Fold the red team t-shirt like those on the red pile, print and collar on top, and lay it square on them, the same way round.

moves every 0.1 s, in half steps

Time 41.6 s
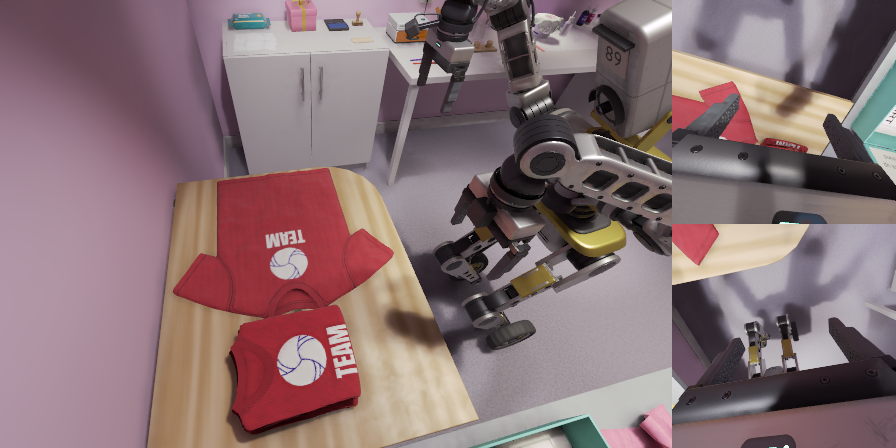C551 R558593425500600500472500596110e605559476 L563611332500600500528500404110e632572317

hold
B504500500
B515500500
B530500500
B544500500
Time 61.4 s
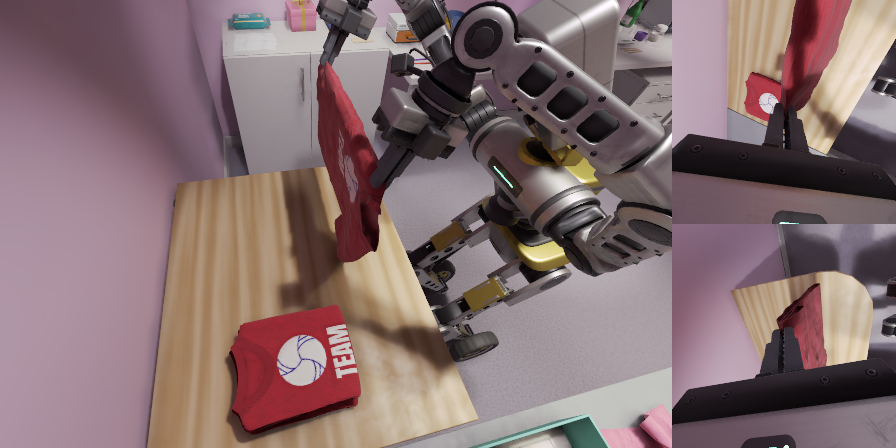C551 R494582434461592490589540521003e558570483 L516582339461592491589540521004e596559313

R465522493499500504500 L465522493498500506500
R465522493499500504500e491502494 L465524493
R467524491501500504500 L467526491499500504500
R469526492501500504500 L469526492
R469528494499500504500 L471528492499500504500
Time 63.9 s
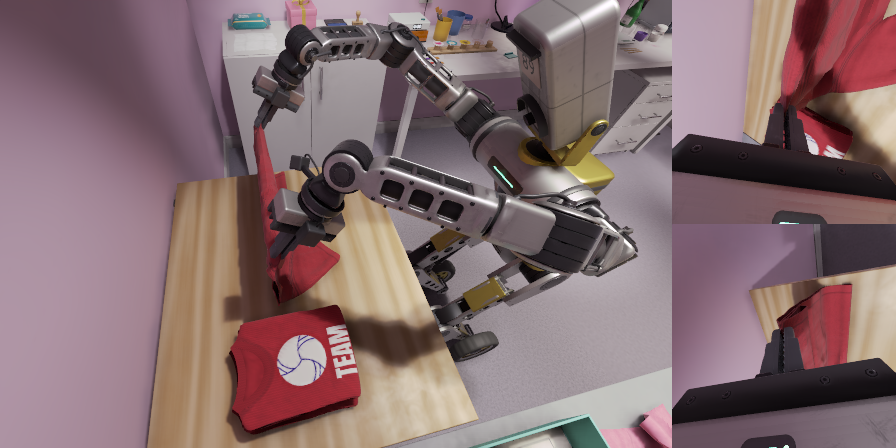C551 R454617425447584488582554519003e540584473 L476618330448585488582553519004e573580315

R488512499 L488514497499500502500
R492508498499500502500 L492508498
R496504499 L496504499499500502500
R498502499e503494497
Le501494504
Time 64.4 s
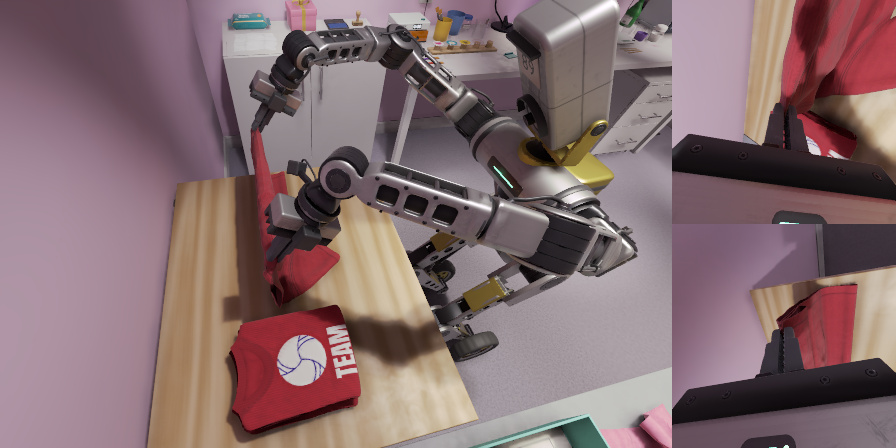C551 R452619424447584488582555519003e540585472 L474619330447584488582554519004e572581316

hold
hold
hold
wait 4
R502502501 L500502500
R504504501 L502504501
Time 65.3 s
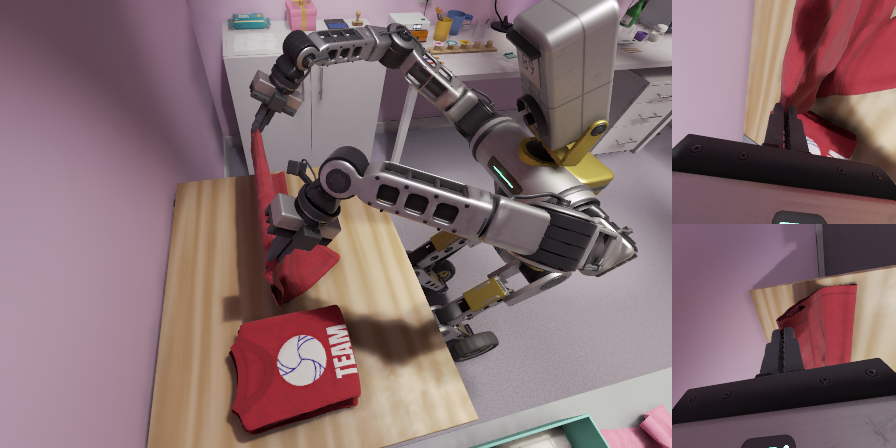C551 R453619424447584488582555519003e540584472 L474619330447584488582554519004e572580316

R506508502499500502500 L506508502499500502500
R510512503499500504500 L510512503499500504500
R514516504498500506500 L514516504498500506500
R515520504498500506500 L516520502498500506500
R516522502498500506500 L518524503499500504500
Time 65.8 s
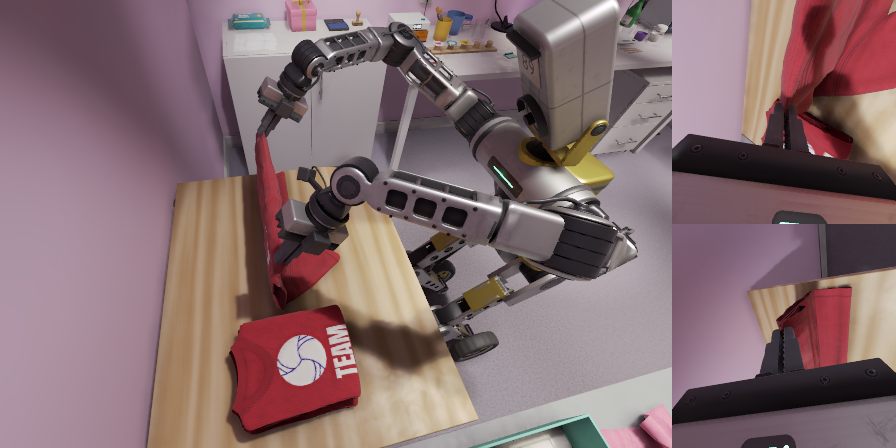C551 R456624425444582487579558518003e542585478 L478624330444582487580558518004e576578312

R515526504499500504500 L515526504499500504500
R514528504499500504500 L514528504498500506500
R512528503498500506500 L514528504498500506500
R514528504498500506500 L512528501498500506500
R514528504498500506500 L512528503498500506500e505508481
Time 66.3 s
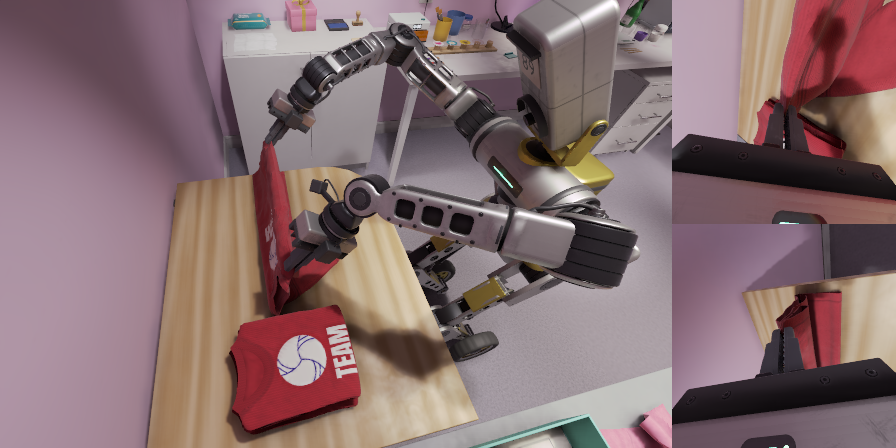C551 R459631426440579486577562518003e544588484 L481631331440579486577562517004e579577309

R512530503499500504500 L512530503
R512530501499500504500 L512530501501500504500
R512528503498500506500 L512528503498500506500e504508485
R512528503498500506500e503526521 L514528504498500506500e501514480
R512530503498500506500 L512530503498500506500e502512484
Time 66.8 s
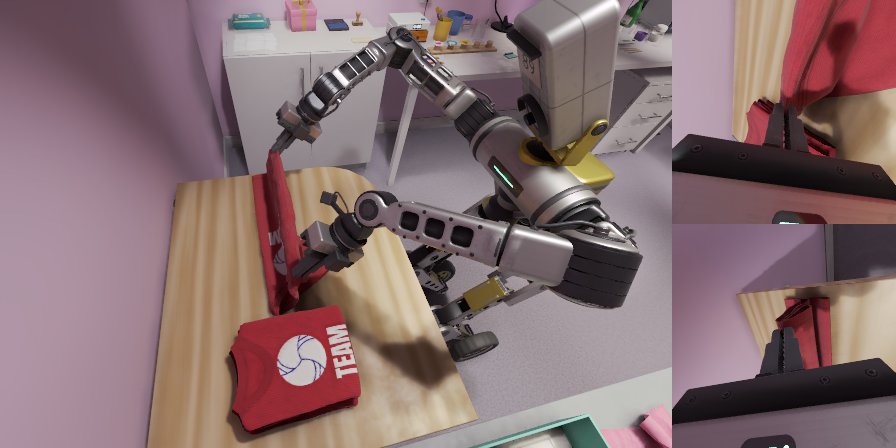C551 R463639427436576485574565517003e545592488 L485639332437576485574565517004e579580304

R514530504498500506500 L512528503498500506500e503508490
R514526502498500506500 L514528502498500506500e502512486
R514526504498500506500 L514528502498500506500e501518482
R515526504 L516526502498500506500e500516484
R517526505499500504500 L517522505498500506500
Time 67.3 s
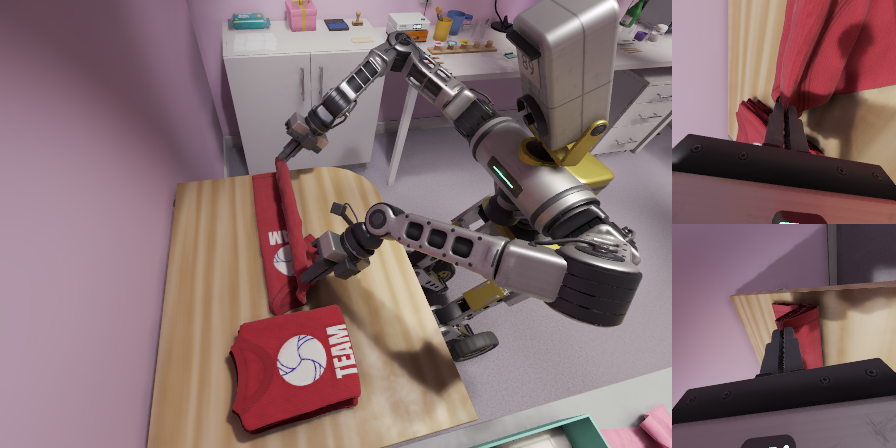C551 R466646428433572484571569516003e547596493 L488646333432572484570569516004e580583300

R520522503498500506500e507522519 L519522505
R521522506498500506500e507530520 L520524503499500504500
R523520506499500504500e511524522 L522522504498500506500
R523518506499500504500 L526518505
R525518507501500504500 L527518507499500504500
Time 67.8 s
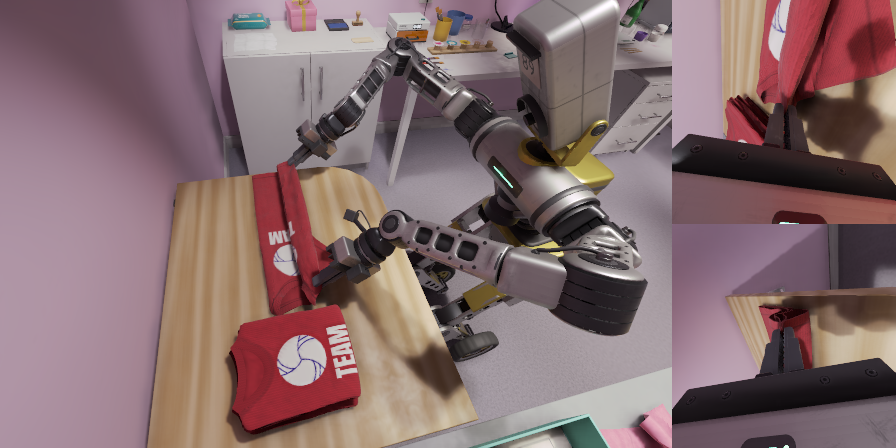C551 R472651429430570483568572515003e549601498 L494651334430570484568572516004e581584298

R525518507501500504500 L525516507499500504500e504512486
R525516507499500504500 L526516505e503520480
R528514505 L526514505499500502500e503518482
R528512505 L527512507
R526512505499500502500 L527510507499498502500
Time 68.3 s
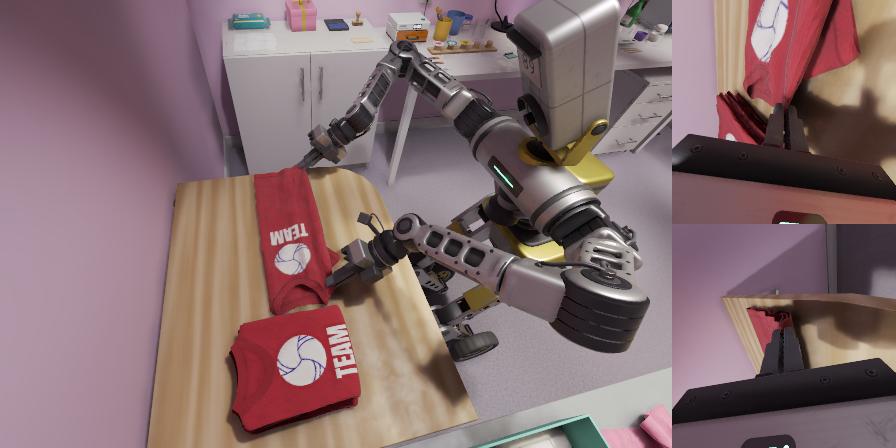C551 R480655431428568483566574515003e553605502 L502655336428568484566573515004e582588294

R521510506 L523510506
R517506505 L518508503499500502500
R514504504 L512504501
R508502502 L508502500
R504502501
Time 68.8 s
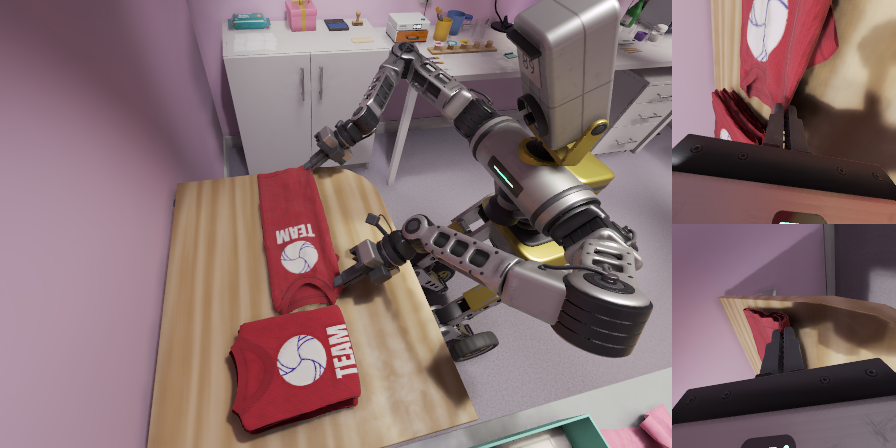C551 R483657431428567483565574515003e555606504 L505657337428567483565574515004e582588293

L500500500
R500500500
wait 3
R502500501 L502502501
R506502502 L504502501
R512504503499502502500 L508504502
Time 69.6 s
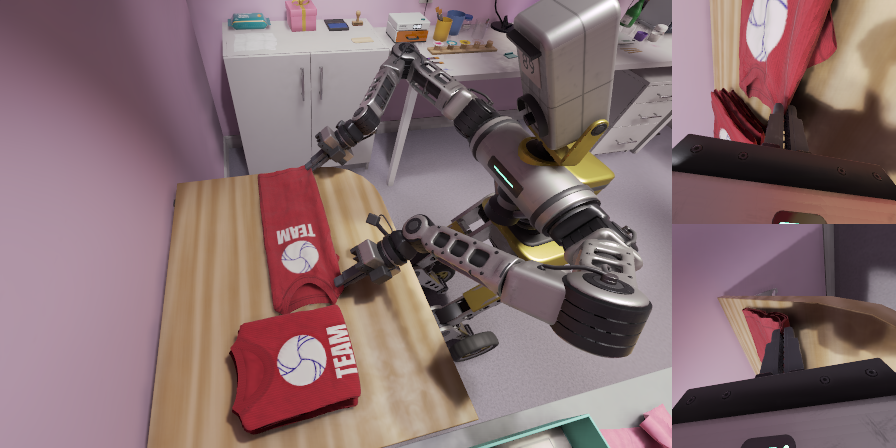C551 R484657432428567483565574515003e555607505 L506657337428567483565574515004e582588293

R517504505 L512504503500502500500
R519504505500502500500 L514504502
R517504505 L512504501500502500500
R512504503500502500500 L510504503
R508502502 L506504502
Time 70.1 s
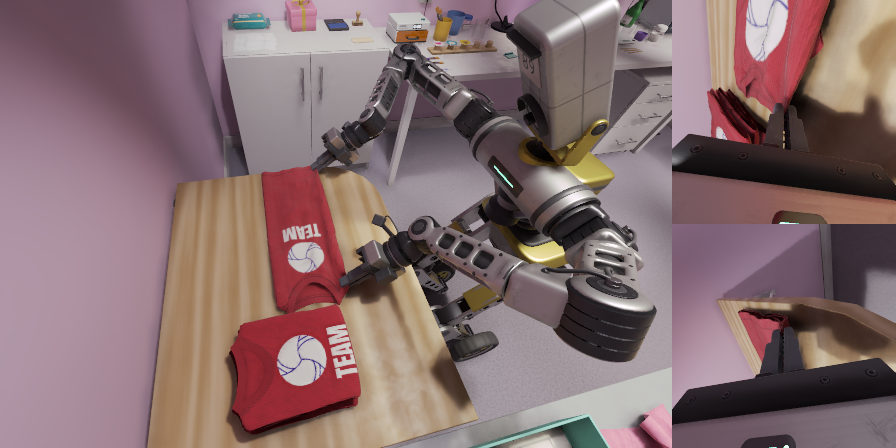C551 R488658433427567484565574514003e557608506 L509658338428567484566574514004e583589292

hold
R502500501
hold
hold
R500498500500500500519 L500498500500502500518
R500496500 L500496500
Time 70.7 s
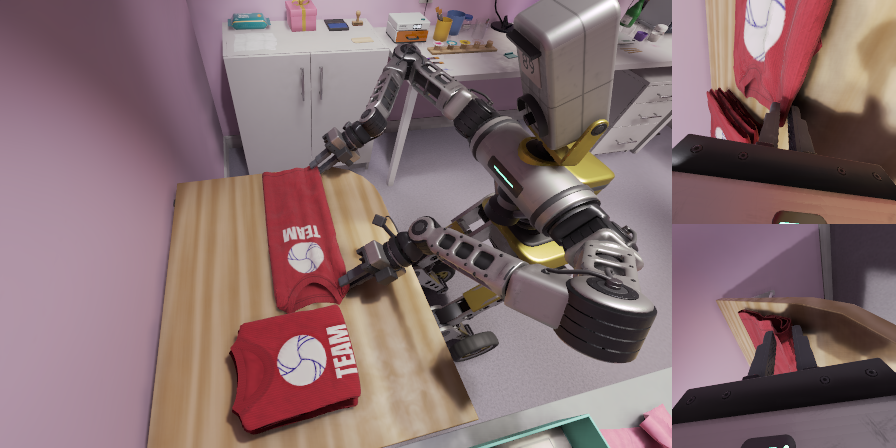C551 R489658433427567484566574514022e557608506 L509658337428567485566574514022e583589292

L500494500
R500496500
L502498501
R504498501 L504498501
R508498502 L508496502
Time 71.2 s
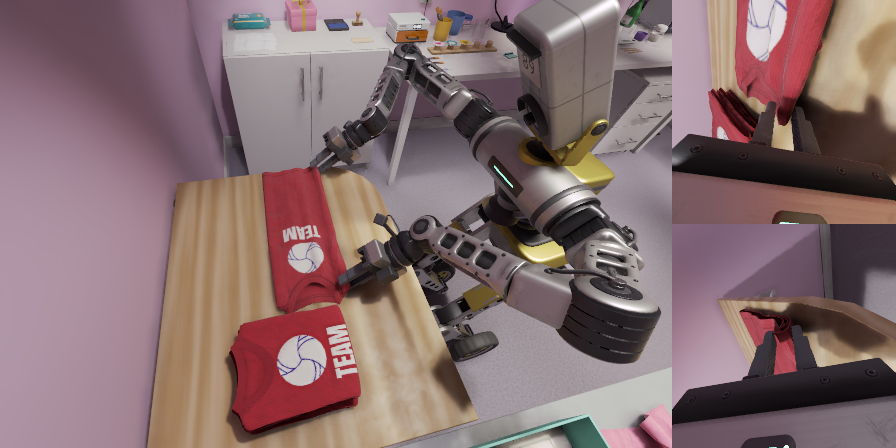C551 R489657433427567484565574514022e558608507 L509657338428567485566574514022e584588291

R514496504 L514496504
R518496503 L517496505
R520496503 L520496503
R519496505 L520496503e508488502
R519494505501500498500 L519494505e505490505
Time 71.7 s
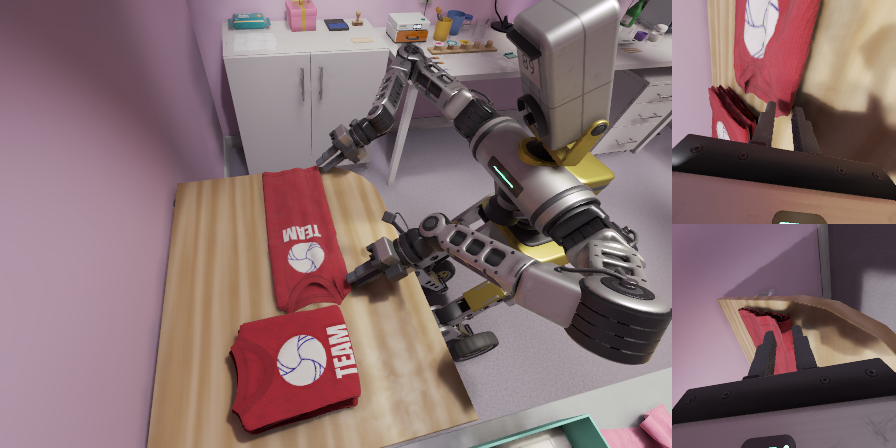C551 R494656434427567484565574514022e561610509 L514656339427567485566574514022e586587291

R517490505501500496500 L517490507501500496500
R516486502502500494500 L515486504502500494500
R514480504502500492500 L514480502500500492500
R512474503502500492500 L514474504500500492500
R512470503502500492500 L512468503502500492500
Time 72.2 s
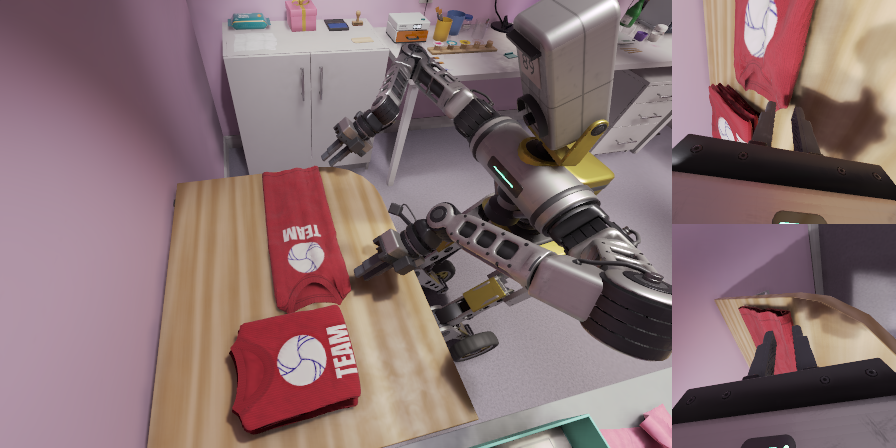C551 R498651435431571485570570515022e563609510 L518651340432571486570570514022e589583291

R512468503502500492500 L510468503502500492500
R510472503502500494500 L508472502502498494500
R506478502501500496500 L506478502501500496500
R502488501 L504488501
hold
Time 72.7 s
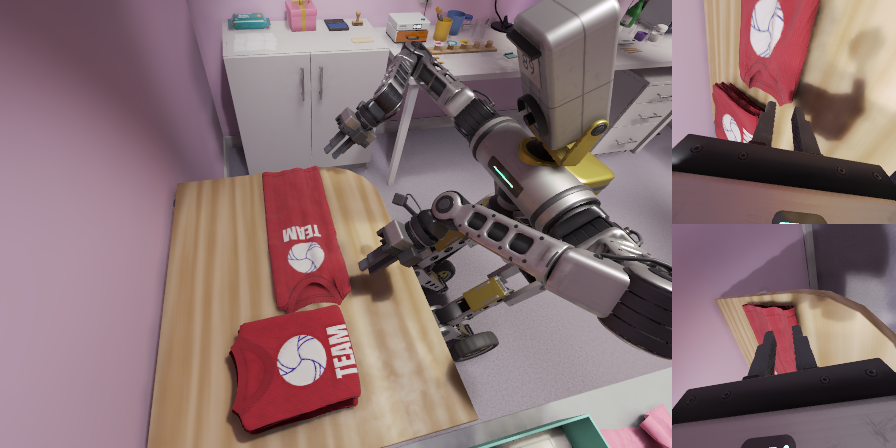C551 R500645435434574486572567516022e563607510 L520645340434574486573567515022e592580290

L500500500
hold
hold
R500494500e502486501 L500494500e501488504
R500482500e502476501 L500482500e501476504
R500470500e500466500 L500470500e499468502
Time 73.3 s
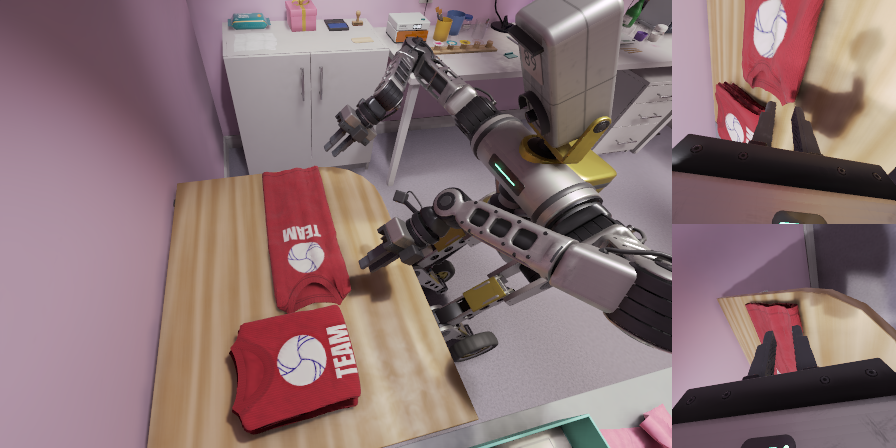C551 R500642435434574486572567516022e563605510 L520643340434574486573567515022e592577291

R500462500e500460500 L500462500e500462500
R500450500e500456500 L500452500e502456501
R500446500e500456500 L500446500e504454501
R500454500e500458500 L500452500e502456501
R500460500e500458500 L500458500e500458500
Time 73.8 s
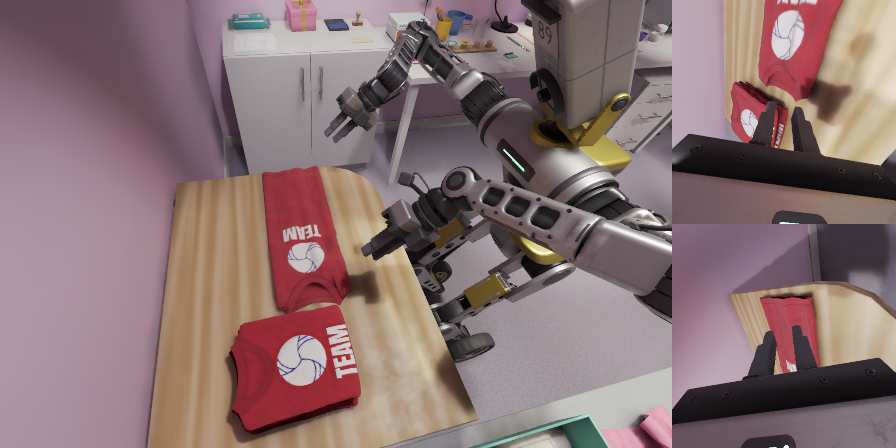C551 R500630435434574486572567516022e563594510 L520630340434574486573567515022e593566291

R500460500e500458500 L500460500e498458499
R501454498e500456500 L500456500e500456500
R500458500e500456500 L500458500e500458500
R500458500e500458500 L500458500e500458500
R500460500e500458500 L500460500e498458499
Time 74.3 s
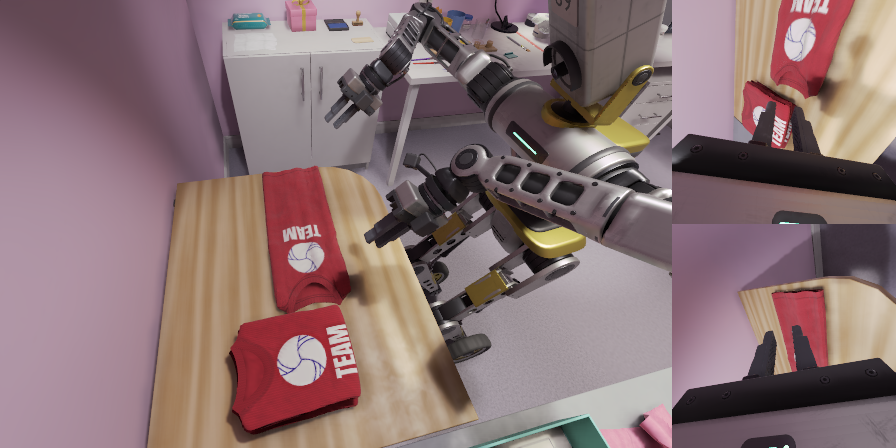C551 R500618435434574486572567516022e563582510 L520619340434574486573567515022e593555291

R500458500e500456500 L500456500e500456500
R500456500e500456500 L500456500e500456500
R500456500e500456500 L500456500e500456500
R500456500e500456500 L500456500e500456500
R500458500e500458500 L500458500e498458501
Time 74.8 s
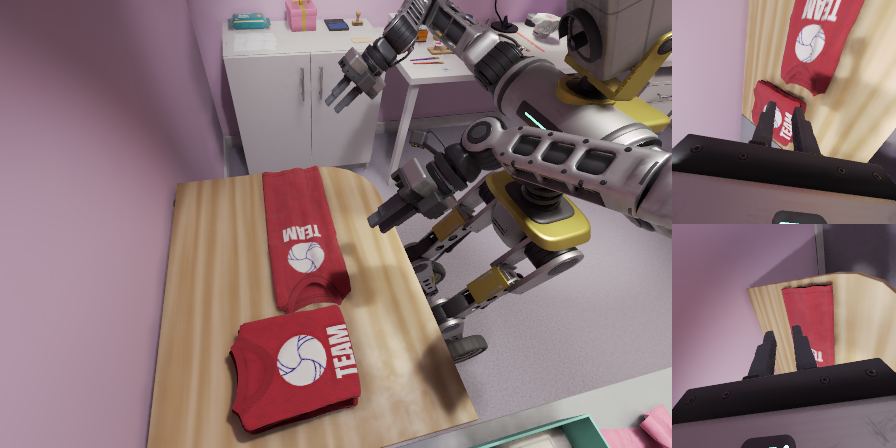C551 R500607435434574486572567516022e563570510 L520607340434574486573567515022e593543291

R500466500e500460500 L500466500e496460501
R500478500e500468500 L500478500e496470501
R500490500
hold
hold
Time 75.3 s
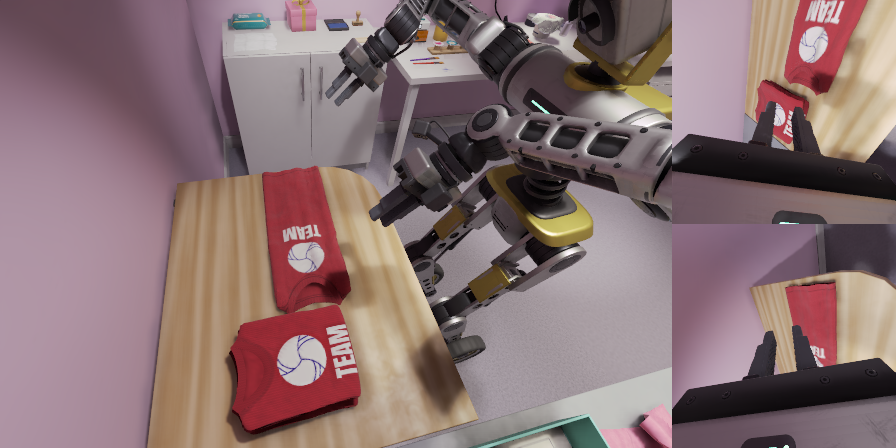C551 R500603435434574486572567516022e563564510 L520603340434574486573567515022e592537291

R500498500
hold
hold
B507500500
B522500500
B538500500
